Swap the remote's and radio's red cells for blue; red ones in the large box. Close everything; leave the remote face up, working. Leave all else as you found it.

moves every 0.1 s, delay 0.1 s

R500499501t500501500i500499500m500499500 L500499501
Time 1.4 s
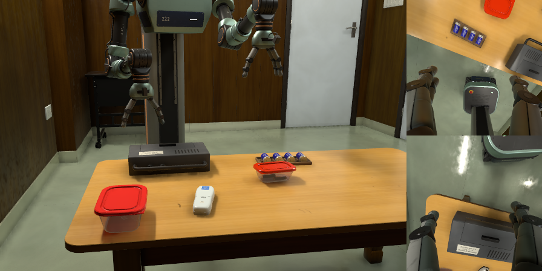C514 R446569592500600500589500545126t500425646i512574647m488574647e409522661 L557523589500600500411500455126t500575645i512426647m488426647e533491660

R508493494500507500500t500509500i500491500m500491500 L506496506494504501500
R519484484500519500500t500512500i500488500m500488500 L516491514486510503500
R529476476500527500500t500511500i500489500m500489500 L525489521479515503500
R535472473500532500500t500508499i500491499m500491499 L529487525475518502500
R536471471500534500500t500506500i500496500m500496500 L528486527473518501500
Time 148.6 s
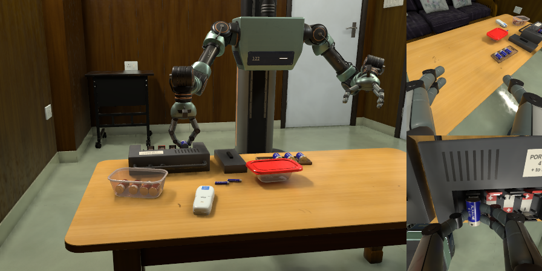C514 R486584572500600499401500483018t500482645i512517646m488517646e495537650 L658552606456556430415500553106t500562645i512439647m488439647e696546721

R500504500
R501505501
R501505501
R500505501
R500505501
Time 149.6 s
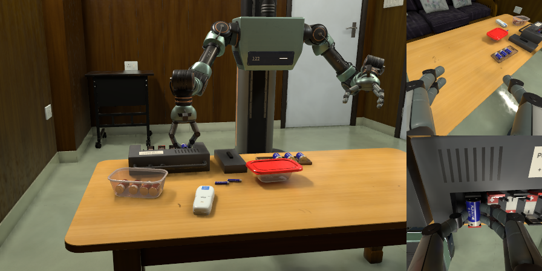C514 R486586571500600499401500483018t500481645i512517646m488516646e495538650 L658552606456556430415500553106t500562645i512439647m488439647e696546721

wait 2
Rt500517493i500486495m500486495
R500498501t500505499i500496499m500496499
Rt500499500i500501500m500501500
Rt500498500i500502500m500502500
Ri500502500m500502500
R500497501
R500491501t500499500
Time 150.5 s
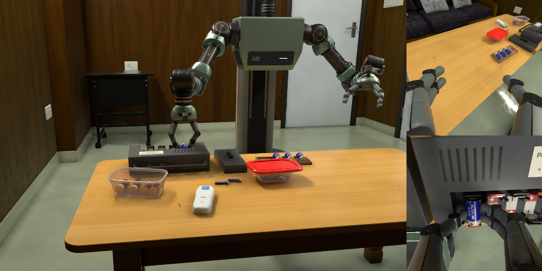C514 R486586572500600499401500483023t500479645i512519647m488519646e495538650 L658552606456556430415500553106t500562645i512439647m488439647e696546721

R502483500
R513477500i500501500m500501500
R528477500500501500500i500502500m500502500
R543487501
R551499501501502500500t500499500
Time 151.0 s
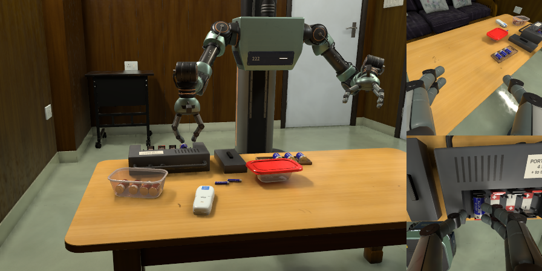C514 R494578571500600499401500484025t500478645i512521647m488520646e500538649 L658552606456556430415500553106t500562645i512439647m488439647e696546721

R553506501501502499500
R554506501500502499500
R555506501500502500500
R555507501
R555506500500502500500
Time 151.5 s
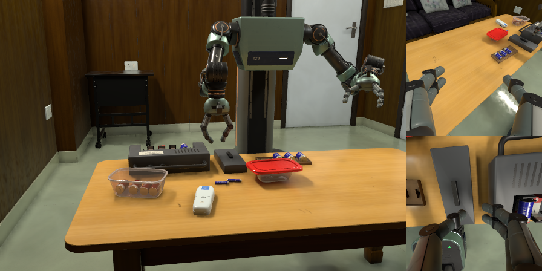C514 R521581571500600500401500487027t500477645i512521647m488521646e518543648 L658552606456556430415500553106t500562645i512439647m488439647e696546721

R555506501
R554506501500502500500
R555506501
R554506500500502499500
R553506501500502499500
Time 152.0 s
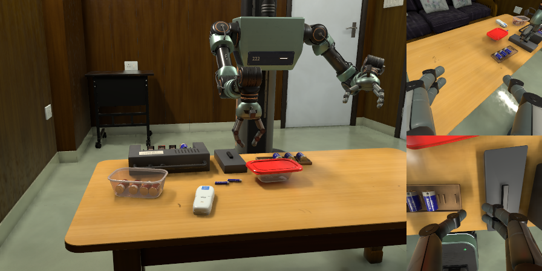C514 R549584571500600500401500490027t500477645i512521647m488521646e538541648 L658552606456556430415500553106t500562645i512439647m488439647e696546721

R554506501500502500500
R552505501
R534503501500501500500
hold
hold
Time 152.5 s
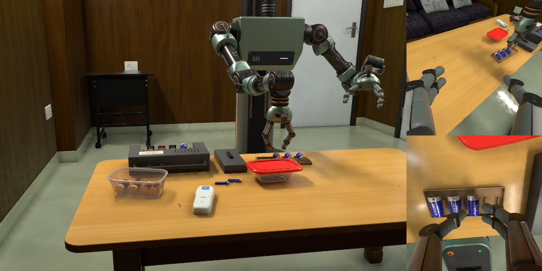C514 R572587571500600501400500493027t500477645i512521647m488521646e550536647 L658552606456556430415500553106t500562645i512439647m488439647e696546721

hold
hold
hold
R498511500
R498522499500499500500
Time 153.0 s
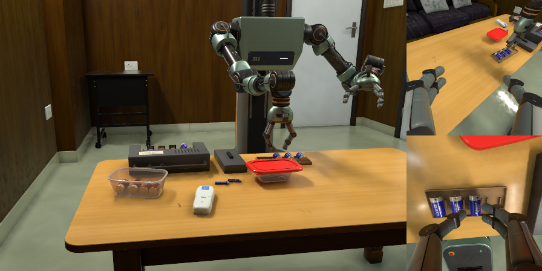C514 R572589571500600500400500493027t500477645i512521647m488521646e549536647 L658552606456556430415500553106t500562645i512439647m488439647e696546721

R498523500
R498515500
R499507501
R499502501499500499500
R500499501
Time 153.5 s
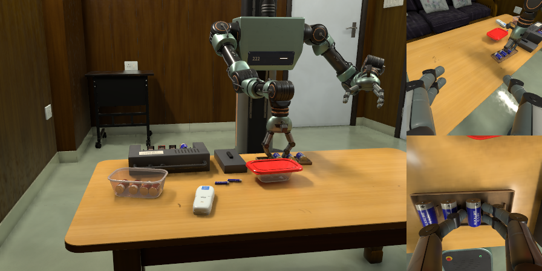C514 R571596571500600500400500492027t500477645i512521647m488521646e548536647 L658552606456556430415500553106t500562645i512439647m488439647e696546721

hold
Rt500503500i500496500m500496500
Rt500504500i500495500
Rt500504500i500495500m500496500
Rt500499500i500499500m500499500
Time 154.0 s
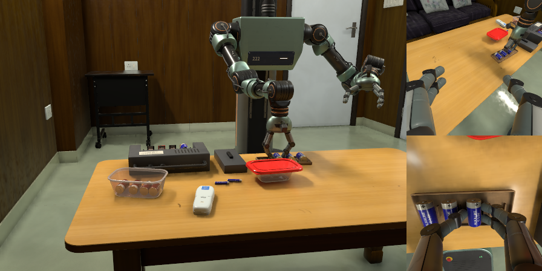C514 R571596571501600500400501492022t500480645i512519647m488519647e548537647 L658552606456556430415500553106t500562645i512439647m488439647e696546721

Rt500509496i500492497m500493497
Rt500519492i500485494m500485494
Rt500526488i500480491m500480492
Rt500524489
Ri500480492m500480492
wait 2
R499490500
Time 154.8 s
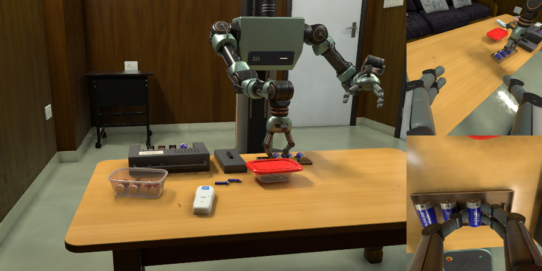C514 R571596571501600500400501492019t500482644i512518646m488518646e548537647 L658552606456556430415500553106t500562645i512439647m488439647e696546721

R497481501
R487473503496499499500
R475470507493499499500
R464468510490499499500
R458466512488499498500
